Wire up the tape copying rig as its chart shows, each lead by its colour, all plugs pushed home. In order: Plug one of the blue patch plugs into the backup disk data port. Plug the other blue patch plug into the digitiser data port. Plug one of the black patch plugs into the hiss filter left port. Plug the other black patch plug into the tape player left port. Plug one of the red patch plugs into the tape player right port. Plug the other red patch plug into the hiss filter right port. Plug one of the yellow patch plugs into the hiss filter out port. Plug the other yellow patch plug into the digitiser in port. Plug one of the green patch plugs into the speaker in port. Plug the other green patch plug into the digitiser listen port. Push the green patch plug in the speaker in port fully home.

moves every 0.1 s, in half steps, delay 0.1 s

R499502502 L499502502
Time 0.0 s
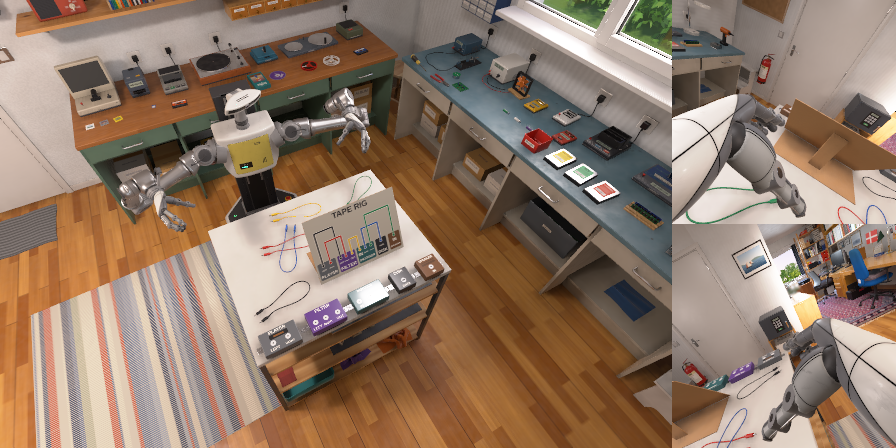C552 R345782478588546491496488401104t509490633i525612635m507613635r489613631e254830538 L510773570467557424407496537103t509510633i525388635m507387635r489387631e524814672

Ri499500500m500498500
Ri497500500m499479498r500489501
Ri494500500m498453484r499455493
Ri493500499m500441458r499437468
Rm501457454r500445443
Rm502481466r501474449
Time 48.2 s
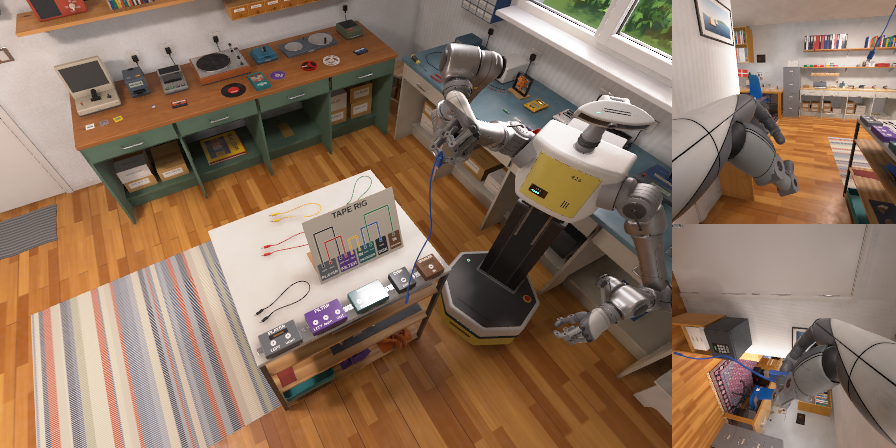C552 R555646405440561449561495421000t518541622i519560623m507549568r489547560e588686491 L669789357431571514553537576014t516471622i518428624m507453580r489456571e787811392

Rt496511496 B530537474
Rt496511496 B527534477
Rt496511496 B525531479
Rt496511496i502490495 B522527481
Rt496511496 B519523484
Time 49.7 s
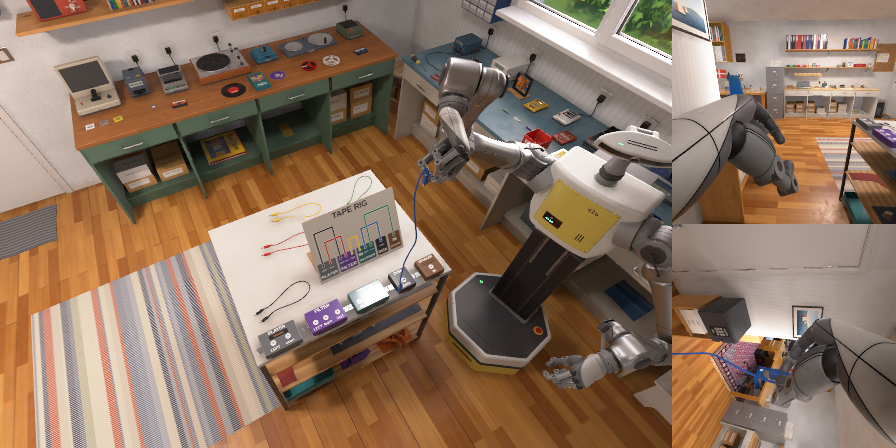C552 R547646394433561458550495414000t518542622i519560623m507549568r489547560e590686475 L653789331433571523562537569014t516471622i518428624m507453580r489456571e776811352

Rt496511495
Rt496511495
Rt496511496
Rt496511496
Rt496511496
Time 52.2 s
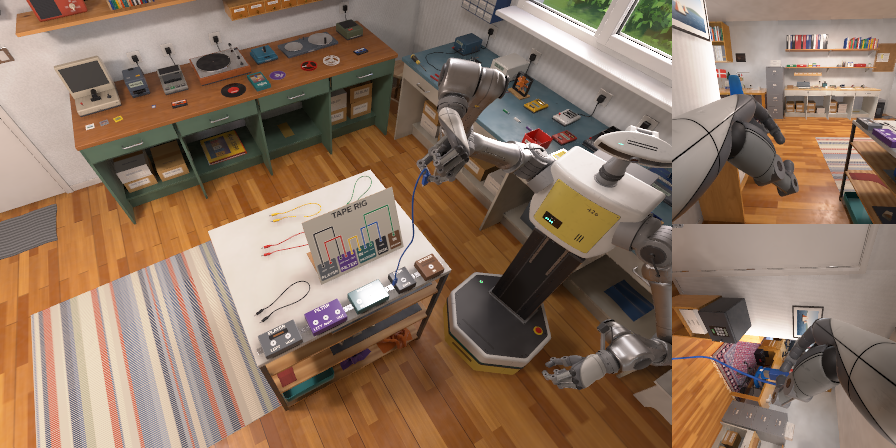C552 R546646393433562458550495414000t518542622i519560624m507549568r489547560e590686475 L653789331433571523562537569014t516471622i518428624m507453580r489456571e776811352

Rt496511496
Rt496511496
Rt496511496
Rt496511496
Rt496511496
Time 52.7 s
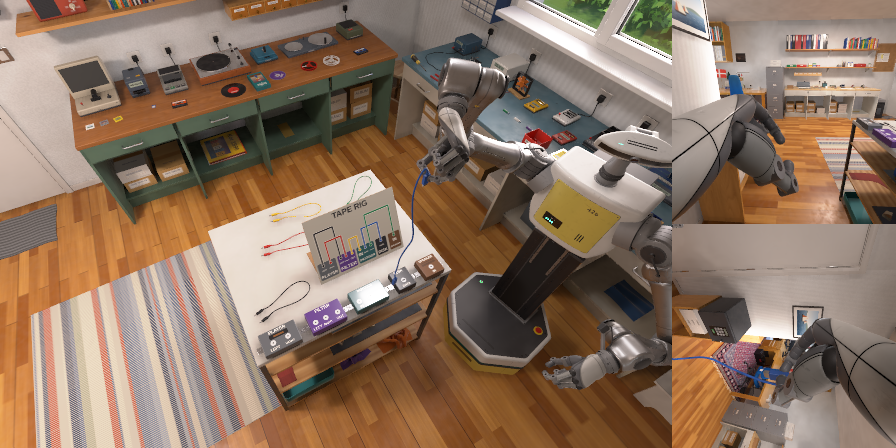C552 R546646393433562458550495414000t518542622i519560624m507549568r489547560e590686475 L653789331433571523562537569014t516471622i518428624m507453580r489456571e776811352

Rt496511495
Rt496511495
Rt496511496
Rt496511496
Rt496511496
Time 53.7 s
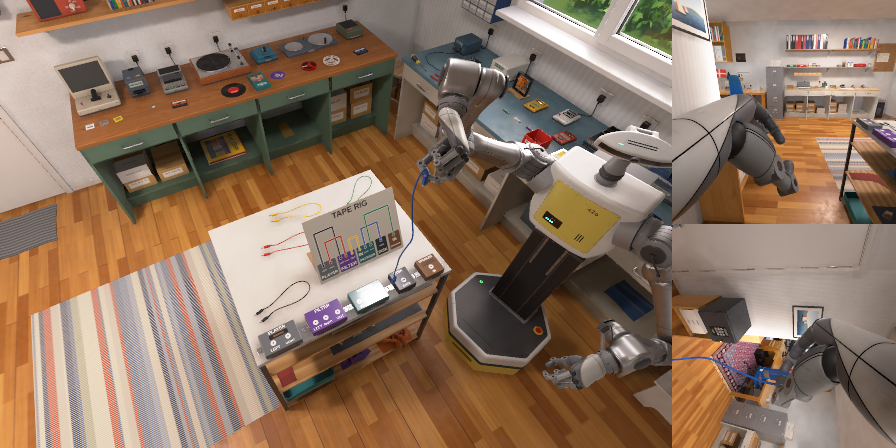C552 R545647394433561458550495414000t518541622i519560623m507549568r489547560e588689476 L653789331433571523562537569014t516471622i518428624m507453580r489456571e776811352

R430576540500502500500t496511496
R417590548t496512495i502488494
R418592550t496511496i502489495
R419590549t496511496
R421590549500502500500t496511496
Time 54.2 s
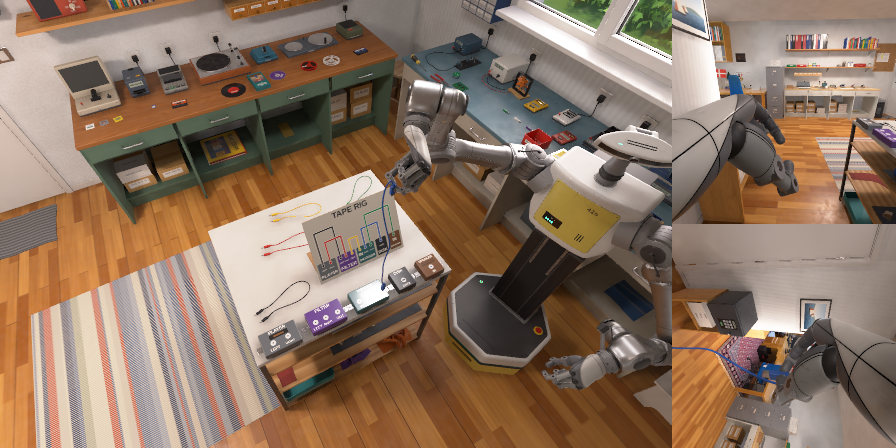C552 R528666403433561458549495413000t518541622i519560623m507549568r489547560e580703485 L652789331433571523562537569014t516471622i518428624m507453580r489456571e776811352

R421592547t496511495i502489494
R421592547t496511495
R422592544500502500500t496511495
R423594546t496511496
R425594546500502502500t496511496
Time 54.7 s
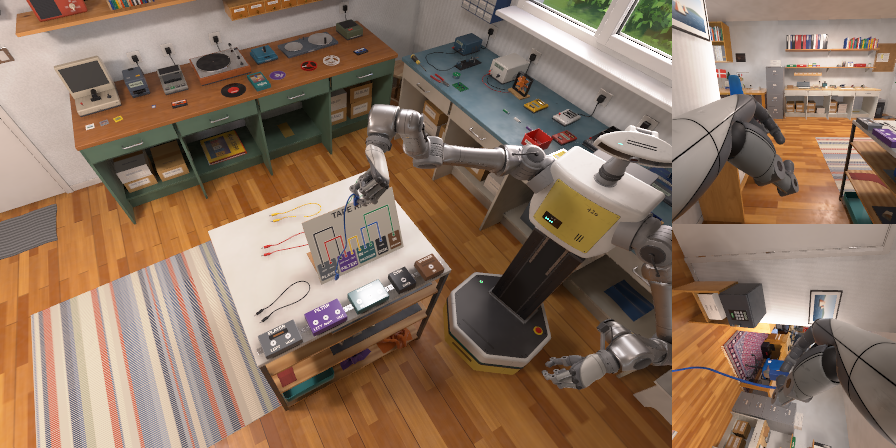C552 R505693416432561459548495413000t518541621i519560623m507549568r489547560e575720496 L653789331433571523562537569014t516471622i518428624m507453580r489456571e776811353

R427596545500502502500t496511496
R428596543t496512495i502488494
R430598542500502500500t496511495i502489494
R436602541t496514495i503487493 L499500502496502499500
R440606540t496516493i503485491 L493504506489508499500
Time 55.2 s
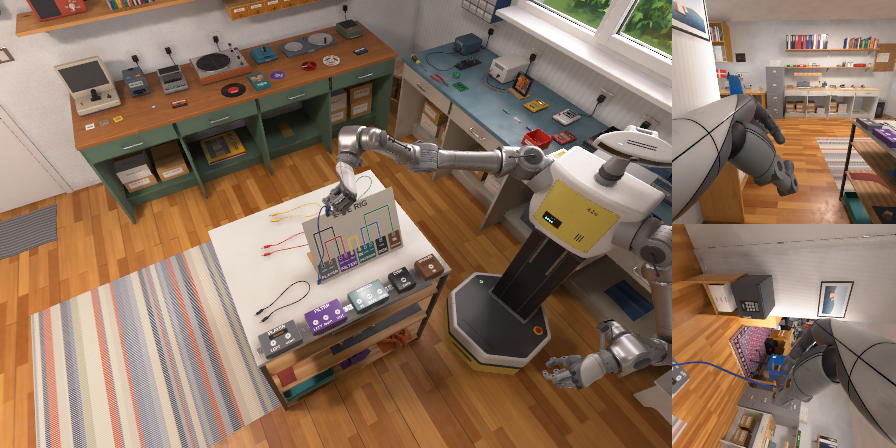C552 R487716426432561460548495412000t518541622i519560623m507549568r489547560e574728499 L653789331433571523562537569014t516471622i518428624m507453580r489456571e776811353

R464612536500502502500t497518492i503483490 L484510510483514498500
R495616530t497520490i501481488e501580547 L479514516477520500500
R529614532t497519492i500483490 L476516518471522499500
R559604537500502500500t497515494i501486492 L476516520469524500500
R581594544t497518492i501484490 L474516519469524500500
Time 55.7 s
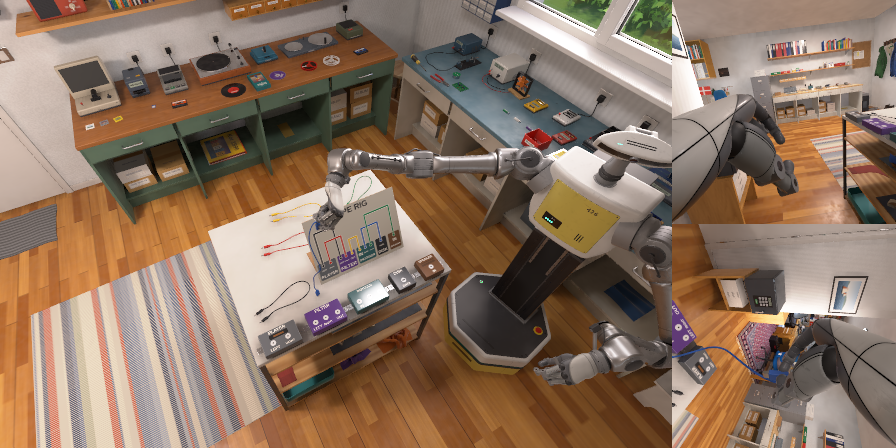C552 R482748435431561461546496411000t518542621i522560624m507549568r489547560e576751514 L647793334437576518572548550014t516471622i518428624m507453580r489456571e775807348

R590588546t498520491i501482489 L473516517469524501500
R589586544t498522489i500480487 L475518517469522501500
R587592542t499523489i503478486 L475520517470522503500
R584598531t499523488i505477485 L474520519468522504500
R578602514t499523488i504478485 L474518519468522504500
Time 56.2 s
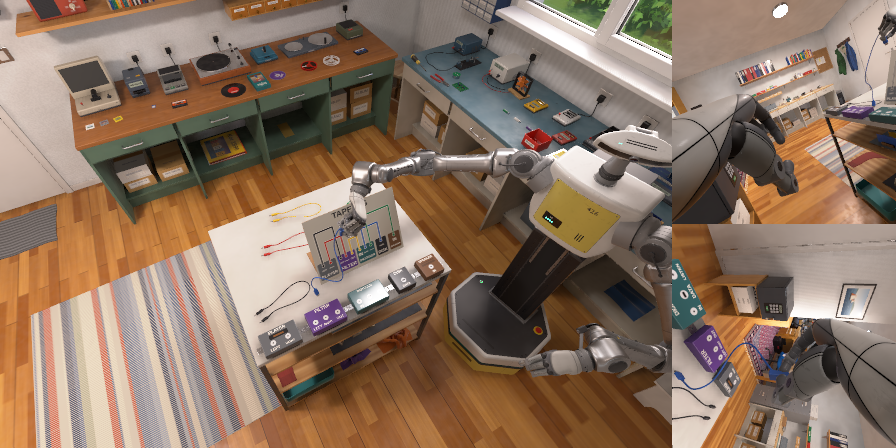C552 R501770446430561462546496411000t518542622i520560624m507549568r489547560e587768536 L641797338439579510579558522014t516471622i518428624m507453580r489456571e773803343

R569604487t498523488 L475518517468522504500
R562604458t499524488 L475520517470522505500
R553596433t498518492i504482490m500500499 L475520517471522507500
R545588415t496513495i502487493r500500499 L475520517471522507500
R537586408t496512495i502488494 L479518516473520507500
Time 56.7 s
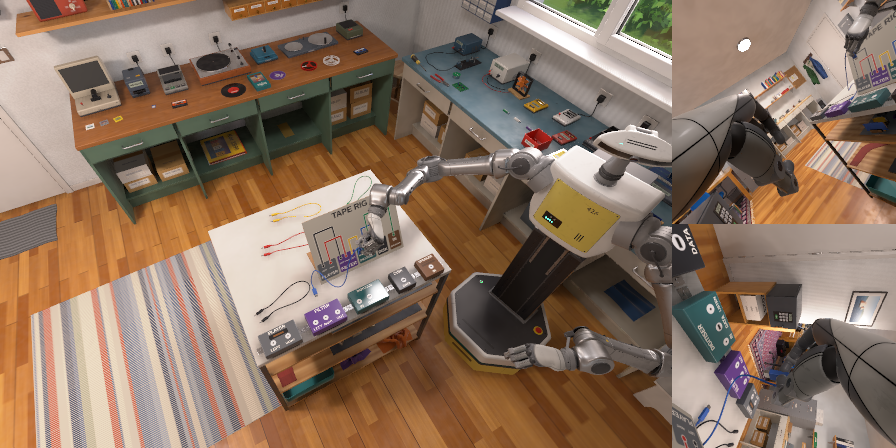C552 R519799438431561461546496411000t518542622i519560623m507549567r489547560e599789539 L632803342436577498577563486014t516471622i518428624m507453580r489456571e769798336

R533590409t497515494i503486492 L484512512479516505500
R527592427t497517492i503484490 L492506508486510503500
R518592450t498519491i504482489m500500501r500500501e522550449
R512580474t498521490i503480487e520538464
R506560490t498523489i502478486e516524480
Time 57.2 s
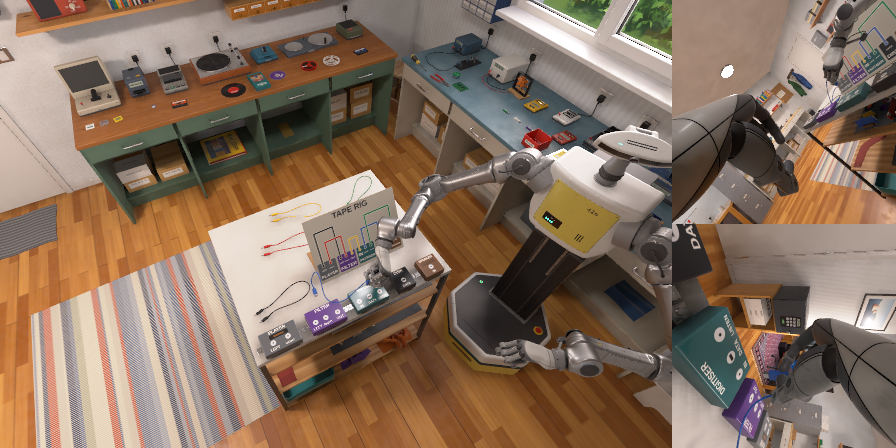C552 R524821420431561461546496411000t518542621i521560623m507549567r489547559e602800527 L629806344434575494573562470014t516471622i518428624m507453580r489456571e767796334

R504540499t498524488
R502526501t497518492i503483490m500500499
R502512501t496513495i501488494r500500499
Rt496510496i501490495
R500498502t496511496
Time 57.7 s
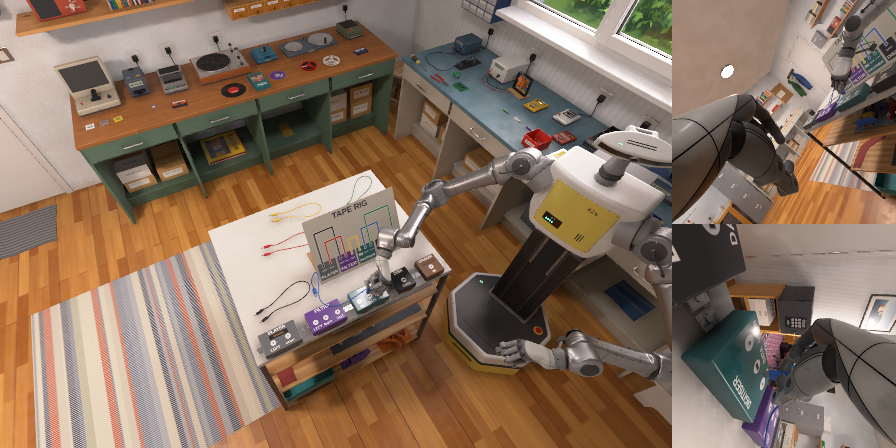C552 R525831419431561461546496411000t518542622i519560624m507549567r489547560e605804524 L629805344434575494573562470014t516471622i518428624m507453580r489456571e767795334

Rt496511495i502489494
Rt496511495m500500501r500500501
Rt496511495
Rt496511496
R502494500t496511496 L500496502
Rt496511496
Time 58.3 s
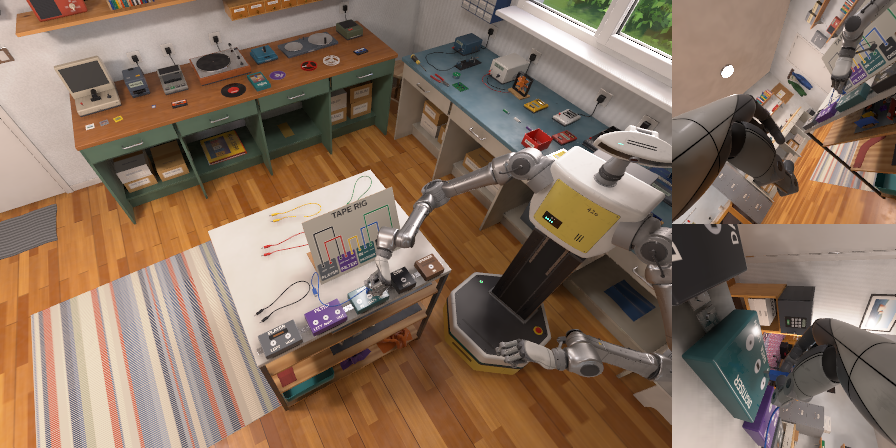C552 R525831419431561461546496411000t518541622i519560623m507549568r489547560e605804524 L629805344434575494573562470014t516471622i518428624m507453580r489456571e767795334

Rt496511496 L502496501
R502498500t496511496
Rt496511496
R502496501t496511495
R497478505t496511495
R492456508t496511496
R486426512t496511496
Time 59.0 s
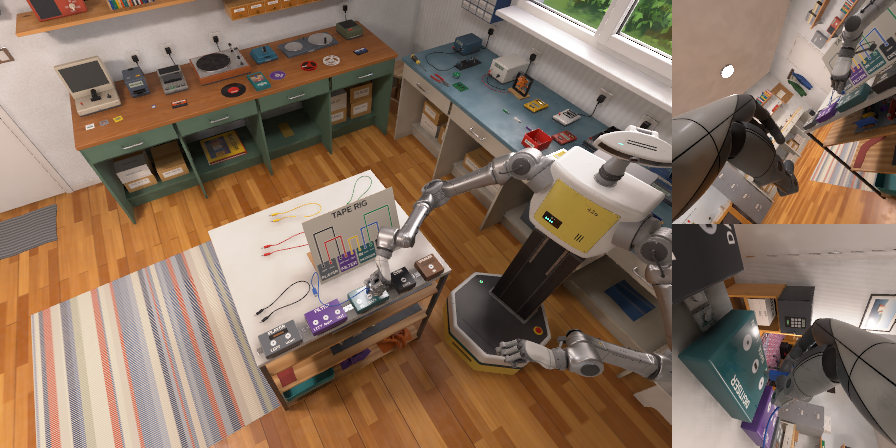C552 R524828419431561461546496411000t518541621i519560623m507549568r489547560e603802525 L629805344434575494573562470014t516471622i518428624m507453580r489456571e767795334

R481404515t496511496
R477392516500498500500t496513495i502489494
R475392517t496513495e464450503
R472394519t496513495
R469396518t496512495
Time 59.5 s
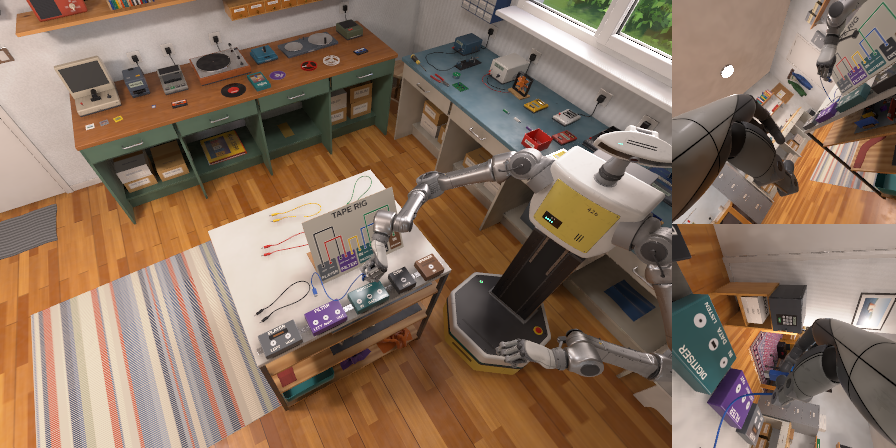C552 R519804423431561461547496412000t518541622i519560623m507549568r489547560e595790528 L629805344434575494573562470014t516471622i518428624m507453580r489456571e767795334

R468394518t496511496i502490495
R465396517t496511496
R461396518t496511496
R457398519t496511495
R456398521t496511495
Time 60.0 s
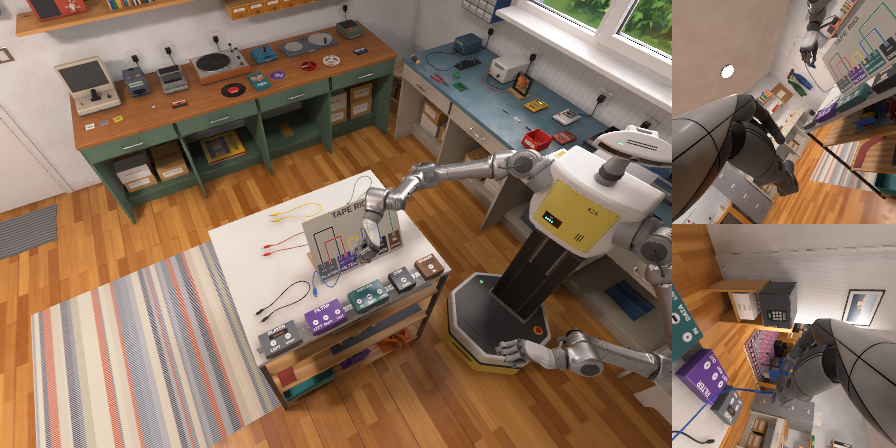C552 R510780426431561461547496412000t518541622i519560623m507549568r489547560e587777527 L629805344434575494573562470014t516471622i518428624m507453580r489456571e767795334

R455400519t496511496
R455400519t496511496
R455400519t496511496
R455400519t496511496
R457400519t496511496
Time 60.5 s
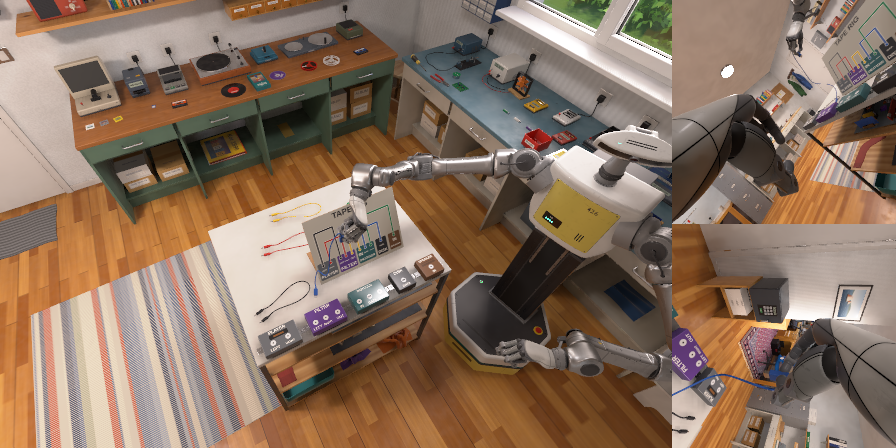C552 R496752432431561460547496412000t518541622i519560623m507549568r489547560e578756520 L629805344434575494573562470014t516471622i518428624m507453580r489456571e767795334

R465406515t496511496
R470414514t496513495i502488494
R478430510t497515493i503486492
R485444508t497517492i503484490
R491462506t496513495i501489494r500500499
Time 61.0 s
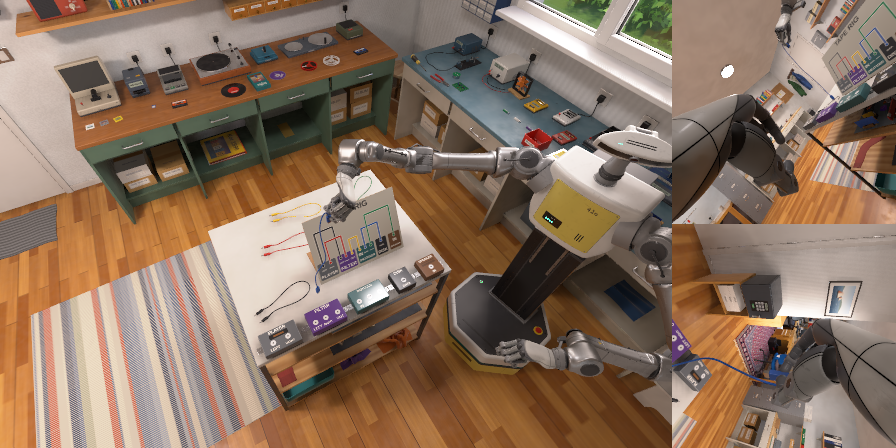C552 R488733435432561460547495412000t518541622i520560624m507549568r489547560e575742512 L629805344434575494573562470014t516471622i518428624m507453580r489456571e767795334

R495472503t496511496i497492496
R499484502t496511496i499491496
Rt496511496i502490495
Rt496511495i502489494r500500501
Rt496511495
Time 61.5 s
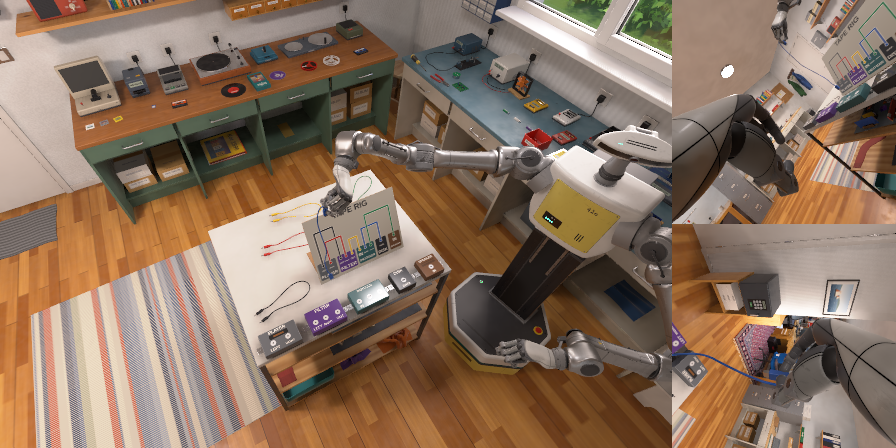C552 R486727436431561461547496412000t518542622i520560624m507549568r489547559e575737510 L629805344434575494573562470014t516471622i518428624m507453580r489456571e767795334

Rt496511495
Rt496511496
Rt496511496
R506498500t496511496
Rt496511496
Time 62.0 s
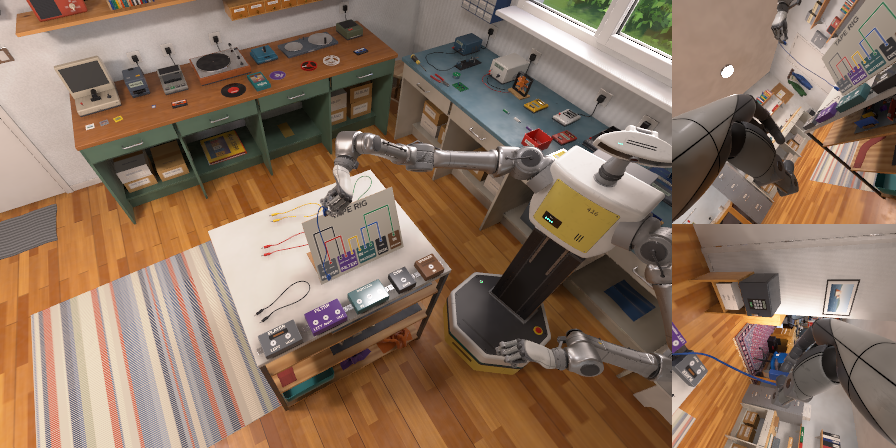C552 R486727436431561461547496412000t518541622i519560623m507549568r489547560e575737510 L629805344434575494573562470014t516471622i518428624m507453580r489456571e767795334

Rt496511496
Rt496511496
Rt496511495
Rt496511495
Rt496511496
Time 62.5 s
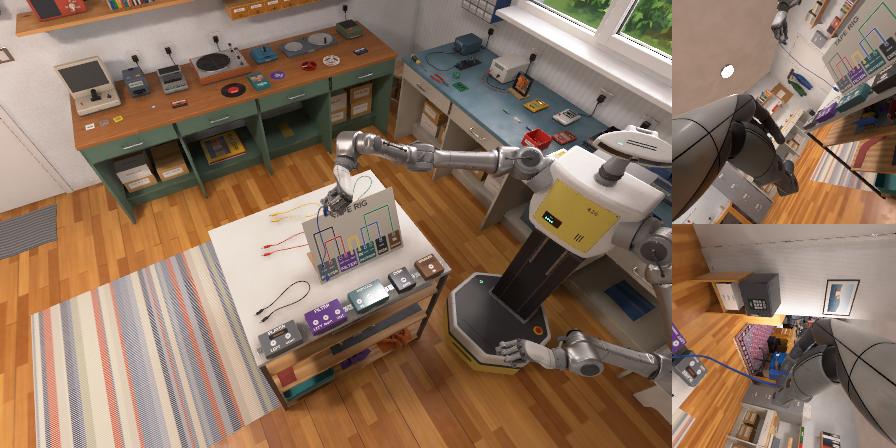C552 R486727436431561461547496412000t518541622i519560623m507549568r489547560e575737510 L629805344434575494573562470014t516471622i518428624m507453580r489456571e767795334

Rt496511496
Rt496511496
Rt496511496
Rt496511496
Rt496511496
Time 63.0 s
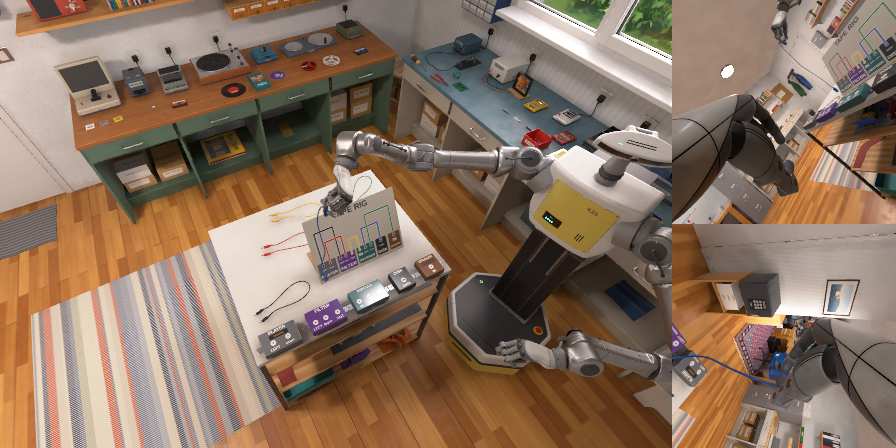C552 R486727436431561461547496412000t518541622i519560623m507549568r489547560e575737510 L629805344434575494573562470014t516471622i518428624m507453580r489456571e767795334

Rt496511496
Rt496511496
Rt496511496
Rt496511496
Rt496511495
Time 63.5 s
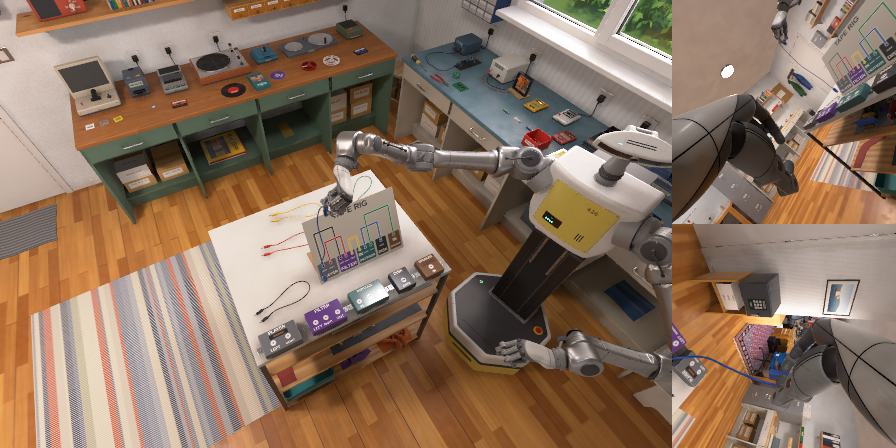C552 R486727436431561461547496412000t518541622i519560623m507549568r489547560e575737510 L629805344434575494573562470014t516471622i518428624m507453580r489456571e767795334

Rt496511495
Rt496511496
Rt496511496
Rt496511496
Rt496511496
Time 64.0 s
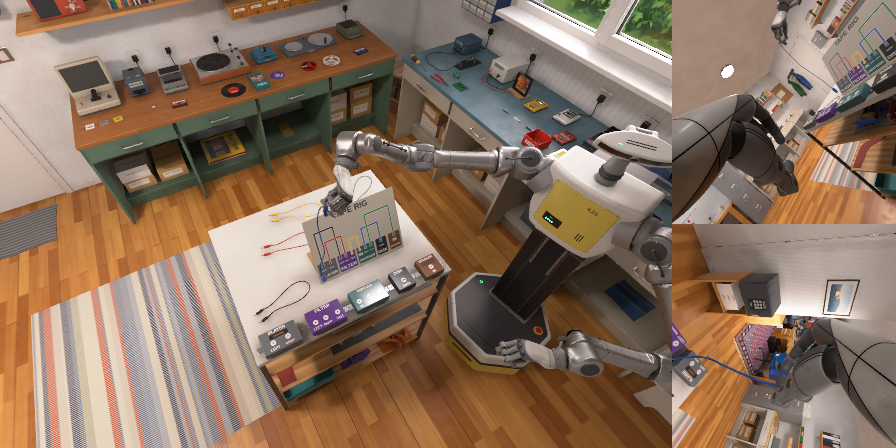C552 R486727436431561461547496412000t518541622i519560623m507549568r489547560e575737510 L629805344434575494573562470014t516471622i518428624m507453580r489456571e767795334

Rt496511496
Rt496511496
Rt496511496
Rt496511496
Rt496511496
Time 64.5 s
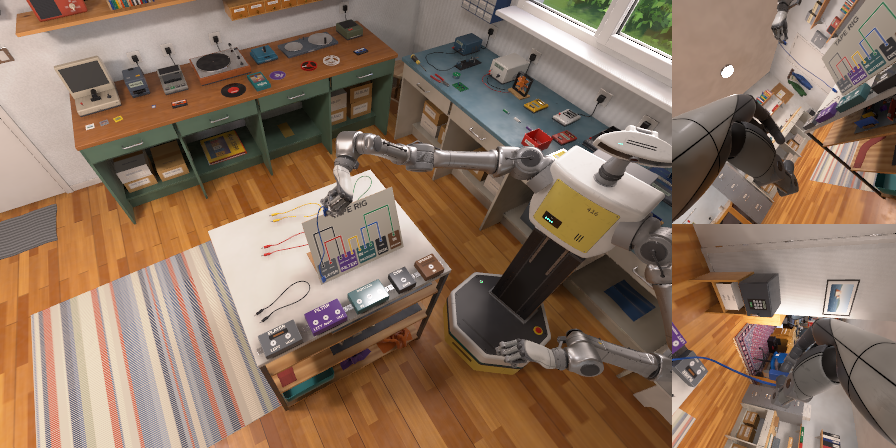C552 R486727436431561461547496412000t518541622i519560623m507549568r489547560e575737510 L629805344434575494573562470014t516471622i518428624m507453580r489456571e767795334

Rt496511496
Rt496511496
Rt496511496
R504500501t496511496
R508514498t496511496
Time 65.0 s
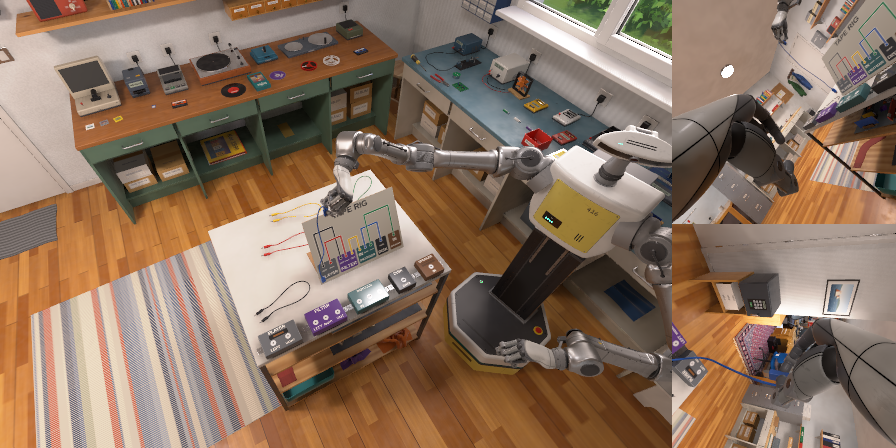C552 R486727436431561461547496412000t518541622i519560623m507549568r489547560e575737510 L629805344434575494573562470014t516471622i518428624m507453580r489456571e767795334

R516532496t496511496
R531552499t496511496
R545566507t496511496
R558564518t496513495i502488494
R569554528t497515493i503486492
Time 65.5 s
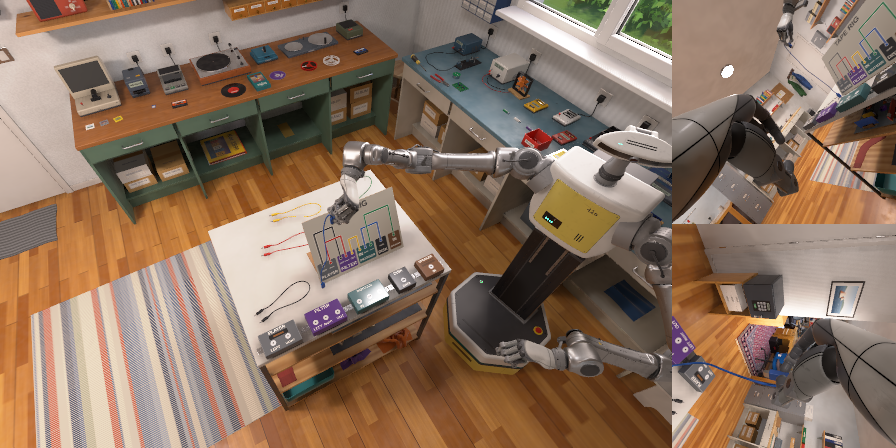C552 R493739436431561461546496411000t518541622i519560623m507549568r489547560e576747517 L629805344434575494573562470014t516471622i518428624m507453580r489456571e767795334

R575546535500500500500t497518492i503484491
R574542539t497520491i503482489 L502498500
R573542537t498522490i502481488
R571544536t498523488i502479486
R571548536t498523488
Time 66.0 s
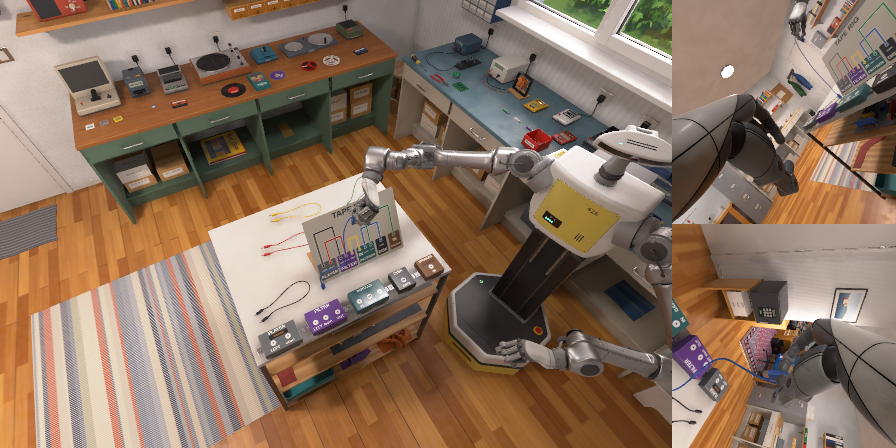C552 R513752446430561462546496411000t518542621i520560623m507549568r489547560e587763541 L629805344434575494573562470014t516471622i518428624m507453580r489456571e767795334

R569548536t498523489i503478486
R568552534t498523489
R566556533t498524489
R563560530t498524489
R560562526t498523488
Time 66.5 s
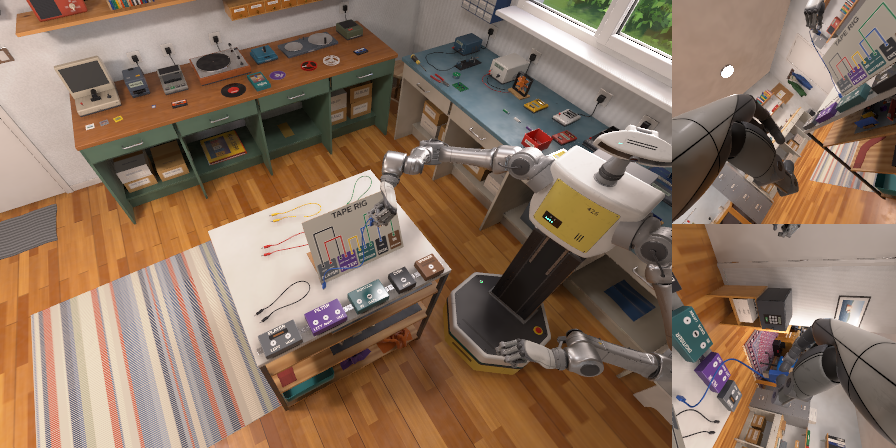C552 R528765454431561461546496411000t518542622i520560624m507549568r489547560e598770554 L629805344434575494573562470014t516471622i518428624m507453580r489456571e767795334

R559566522t498523488
R556568517t498523488 L503498503
R552570503t498523488 L508498516497500503500
R551572491t498521490i503480487e540556502 L517500533493502506500
R552572479t497516493i502485491m500500499r500500499 L524502556487502507500
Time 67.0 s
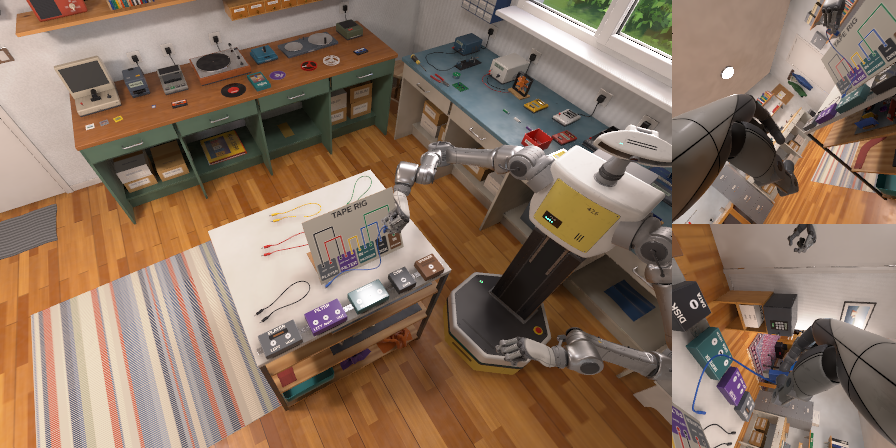C552 R542783457431561461546496411000t518542621i520560624m507549568r489547560e611781563 L630805347433574493572562469014t516471622i518428624m507453580r489456571e767796334

R550570471t496510496i501490495 L530502571484504510500
R548566461t496510496 L534502578484504510500
R545566456t496511496 L534502580484504510500
R540566453t496511495e527562458 L533502581483502513500
R535568452t496511495m500500501 L532502577483502513500
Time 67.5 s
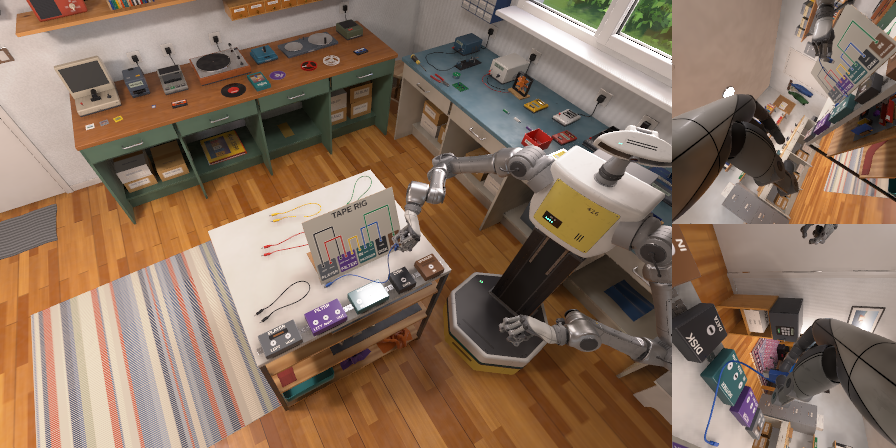C552 R555803447431561461546496411000t518541622i520560624m507549567r489547559e621799557 L638805367426565484565563457014t516471622i518428624m507453580r489456571e774811352

R534570456t496511495r500500501 L526500564486502510500
R532574461t496512495i502489494 L520500547491502506500
R523576469t496511496 L510500524495502503500
R516576480t496511496i501490495e535540477 L504500509
R510564491t496514494i501488493
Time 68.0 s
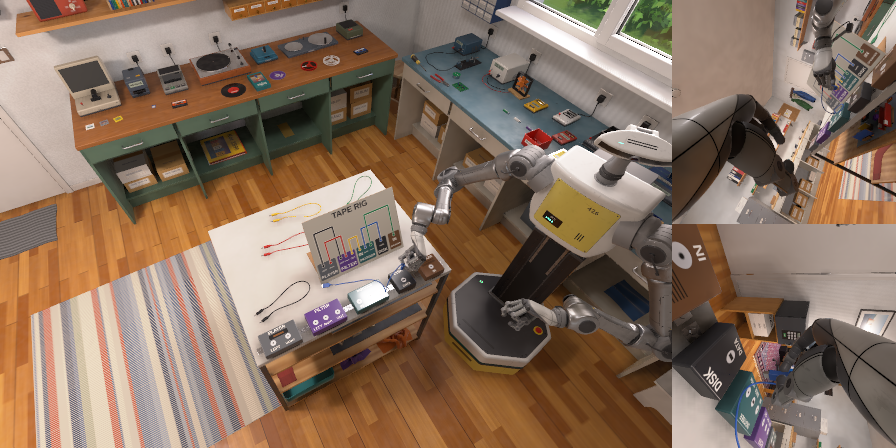C552 R561821438431561461546496411000t518541622i520560624m507549568r489547560e628809550 L641805377422560480561563451014t516471622i518428624m507453580r489456571e777817361

R506550499t496513495i501489494
R502530501t496511495
R502518501t496511496i502490495
R500508502t496511496
Rt496511496
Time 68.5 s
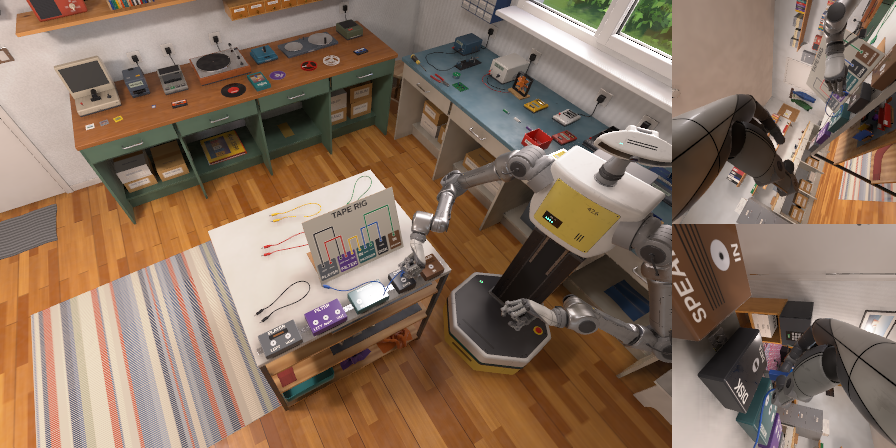C552 R561831438431561461546496412000t518541622i519560623m507549568r489547560e633814548 L642805377422560480561563451014t516471622i518428624m507453580r489456571e777817361

Rt496511495
Rt496511495
Rt496511495
Rt496511496
Rt496511496
Rt496511496
Rt496511495
Rt496511495
Rt496511495
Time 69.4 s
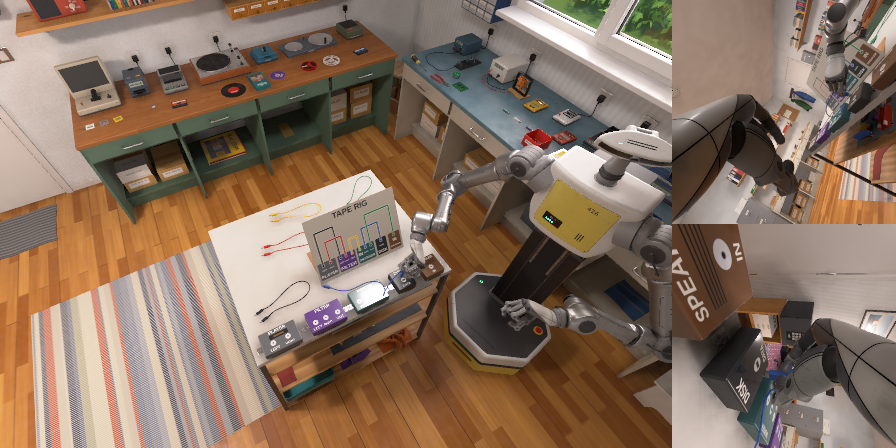C552 R561831438431561461546496411000t518541622i519560623m507549568r489547560e633814548 L641805377422560480561563451014t516471622i518428624m507453580r489456571e777817361

Rt496511496
R503494505t496511496
R508486516t496511496
R514478530t496511496
R519470543t496511495
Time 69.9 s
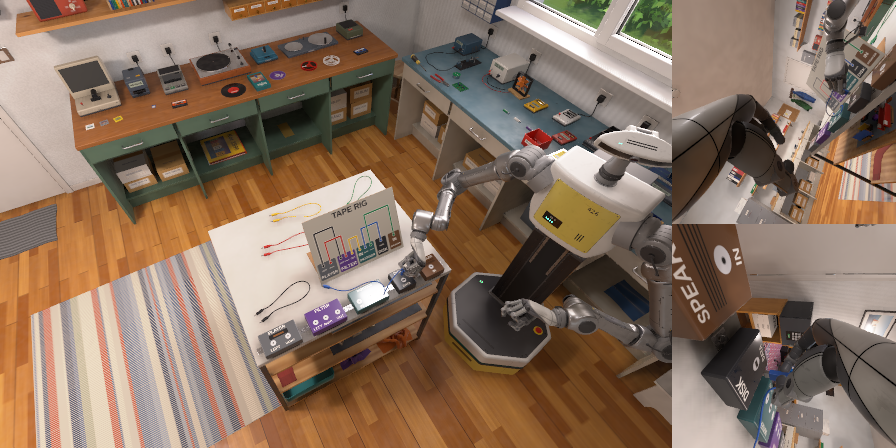C552 R562830440431561461546496411000t518541622i519560623m507549568r489547560e633813549 L641805377422560480561563451014t516471622i518428624m507453580r489456571e777817361

R523466550t496512495e520476547
R526466553t496514494i502487493e523474550
R528470553t497516493i503485491e523470552
R528472555t497519492i503483490e526468555
R530476554t498521490i504481488
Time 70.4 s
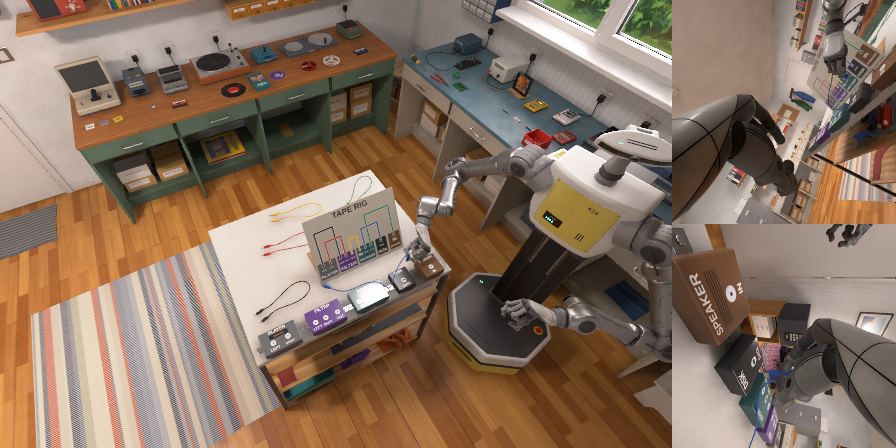C552 R569821454431561461546496411000t518542621i520560623m507549568r489547560e640805565 L641805377422560480561563451014t516471622i518428624m507453580r489456571e777816361

R534482555t498523489i503479487
R536486555t498523488i502478486
R538492554t498524488
R531494542t498524489
R519496520t498523489i503478486
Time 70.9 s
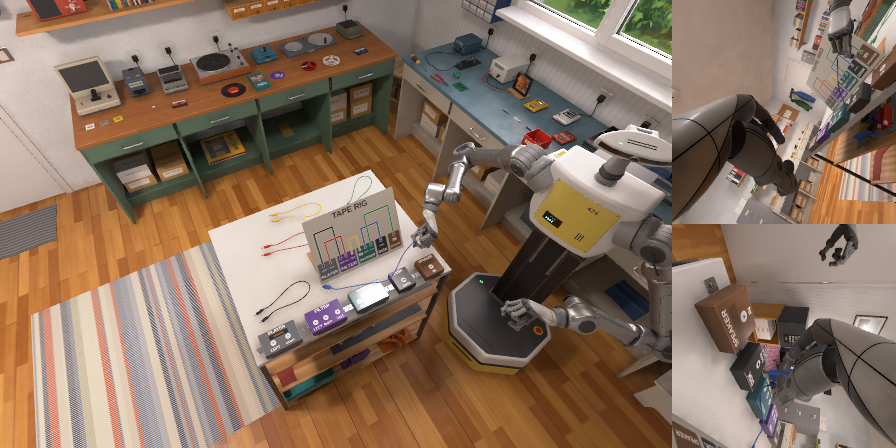C552 R578818468431561461546496411000t518542621i521560623m507549568r489547560e650795578 L642805377422560480561563451014t516471622i518428624m507453580r489456571e777816361

R500498490t498521490i503480488e497512488
R483500463t497516493i502485492m500500499r500500499e474534463
R472498447t496511496i501490495
R469500444t496511495
R471502441t496513494i503487493
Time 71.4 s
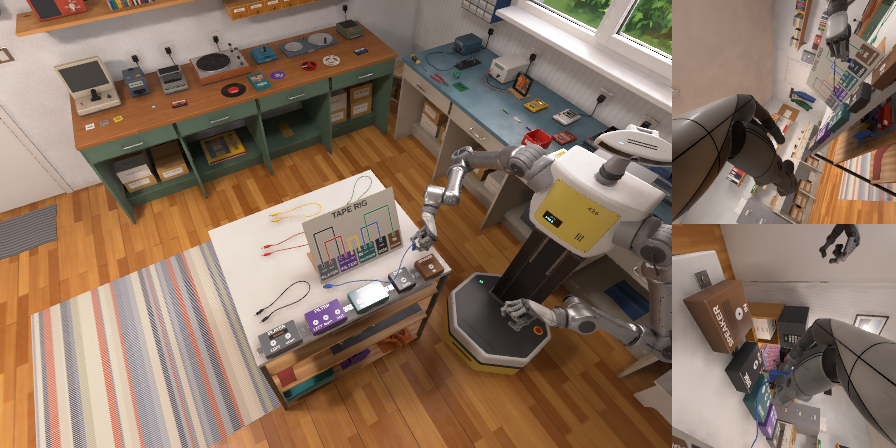C552 R573818459431561461546496412000t518542622i519560624m507549567r489547559e643801570 L641805377423560480561563451014t516471622i518428624m507453580r489456571e777816361

R473506443498500500500t497516492i503485491m500500501 L504498501
R474510445t497518492i503483490r500500501e465536441
R474516445t497520491i501482489e468534440
R474522447t498522489i501480487e471530441
R477528448t498524488i503478486e476524446
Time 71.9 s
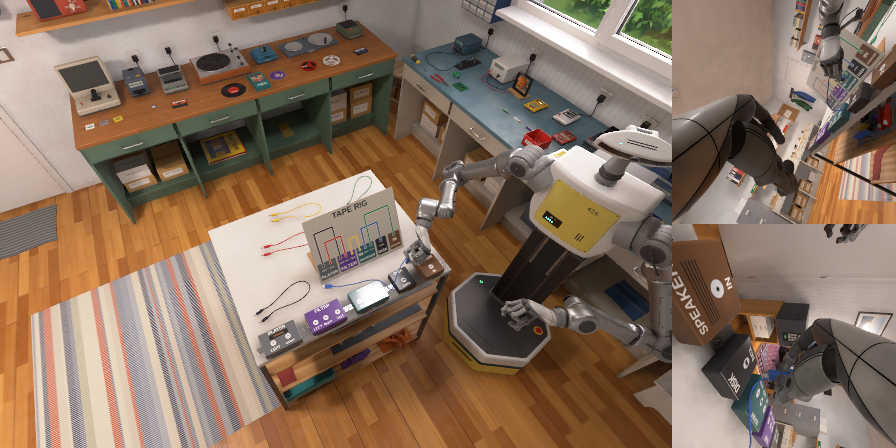C552 R565822444431561461546495412000t518542621i521560623m507549568r489547560e634810555 L642805377423560480561563451014t516471622i518428624m507453580r489456571e777817361

R482532459t498523488e487522456
R489534474t498523488
R495532489t498523489
R500522498t498522490i503480488
R502512501t497516493i502485492m500500499r500500499
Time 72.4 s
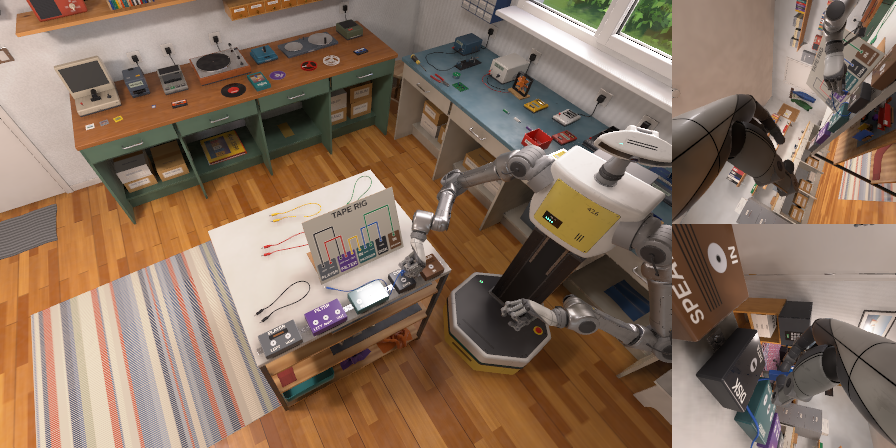C552 R562830438431561461546496412000t518542621i520560623m507549568r489547560e633813549 L642805377422560480561563451014t516471622i518428624m507453580r489456571e777816361

Rt496511496i501490495
Rt496511496
Rt496511495
Rt496511495
Rt496511495m500500501
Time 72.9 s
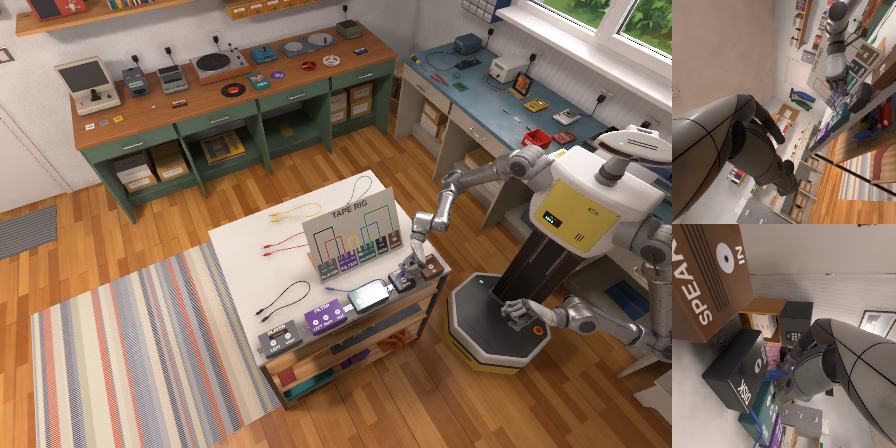C552 R562831438431561461546496412000t518541622i519560624m507549567r489547559e633813549 L642805377422560480561563451014t516471622i518428624m507453580r489456571e777816361

R502496501t496511495r500500501
R499482502t496511495
R493462506t496511495
R488438511t496511496
R487420514t496511496e464470511
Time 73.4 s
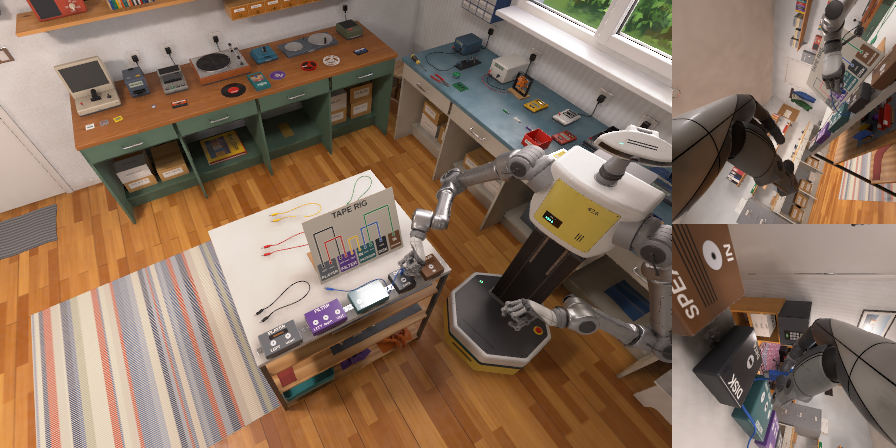C552 R560825439431561461546496412000t518541622i519560624m507549568r489547560e630811550 L642805377422560480561563451014t516471622i518428624m507453580r489456571e777816361

R484412518t496511496e458464513
R481410521502500500500t496511495e454458516
R478412526t496511495e456450521
R475416531t496513495i502489494e458444523
R474420535t496511496i502490495e466442529
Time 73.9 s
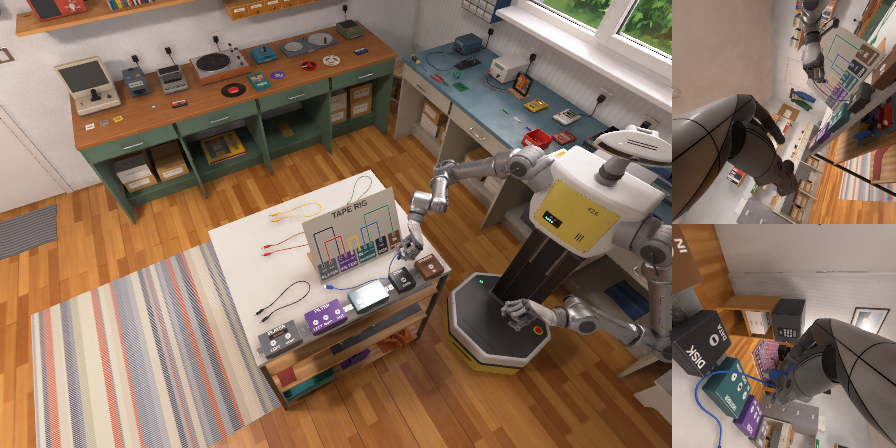C552 R555802445431561461546496411000t518541622i519560624m507549568r489547560e619799555 L641805377422560480561563451014t516471622i518428624m507453580r489456571e777816361

R471422540t496511496e468440531
R468426547t496511495e475440533
R469434549t496511496
R478460543t496511496
R490492527t496511496
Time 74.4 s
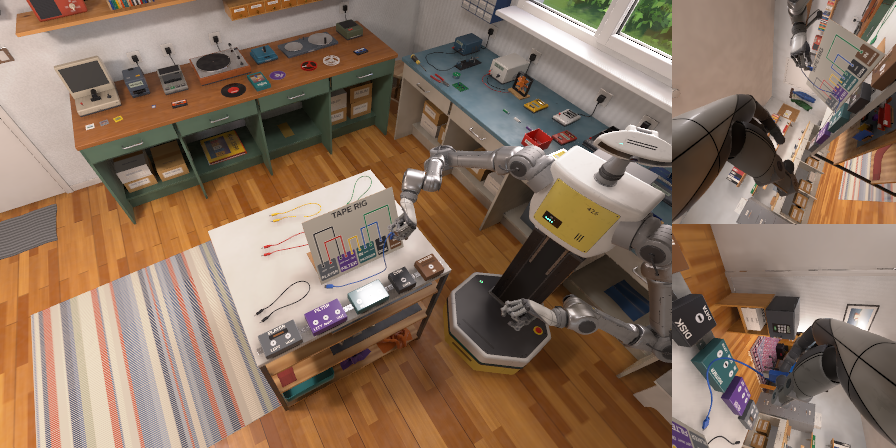C552 R547786456431561461546496411000t518541622i520560624m507549568r489547560e615787562 L641805377422560480561563451014t516471622i518428624m507453580r489456571e777816361

R510528498t496511496
R526554471t496511495
R538566453t496511495
R543566450t496511496e523564461
R543564450t496511496e527566458
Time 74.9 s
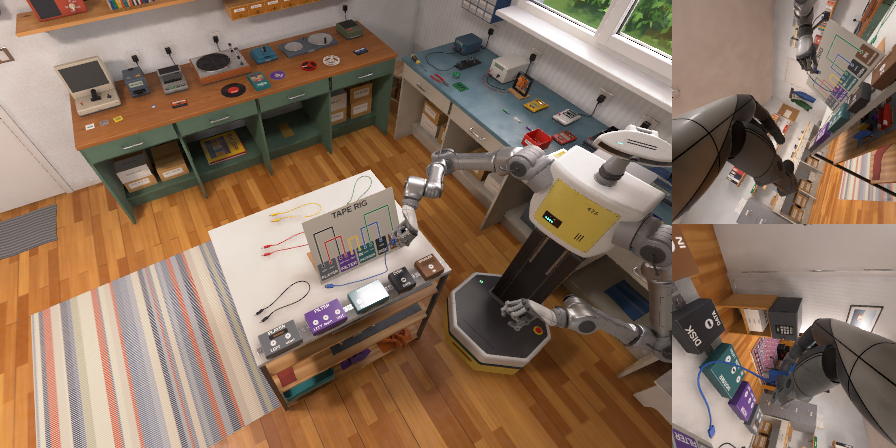C552 R551797451431561461546496411000t518541621i520560624m507549568r489547560e618791561 L641805377423560480561563451014t516471622i518428624m507453580r489456571e777816361

R540566453t496511496e529564458
R536572456t496511496
R533576461t496511496
R526578471t496511496
R518578481t496514494i502488493
